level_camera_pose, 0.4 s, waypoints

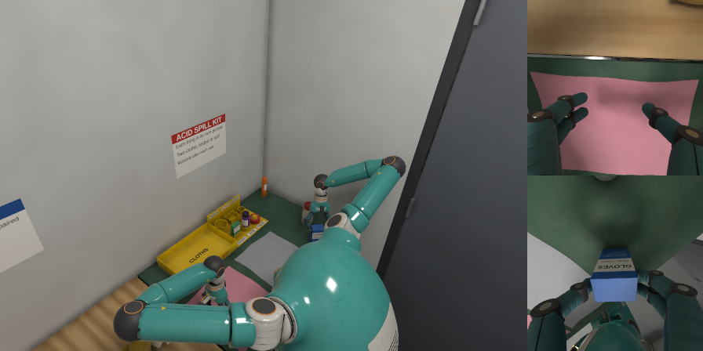R 286 1020 1128, 2 98 -19, 99 0 10, 53, tips 0 -36 146, 12 35 147, -12 35 147. L -129 1062 717, 2 100 -2, -78 2 62, 76, tips 0 47 145, 12 -46 146, -12 -46 146. Base. Camera 1117, 2 55 84, 100 -3 0
R572755532502598481599500510053t500500500i500500500m500500500 L468766429502600498422502562076t500500500i500500500m500500500 B500500500

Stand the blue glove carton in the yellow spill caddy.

R572753532502598481599500510036t500511498i500491498m500491499 Li500501500m500501500
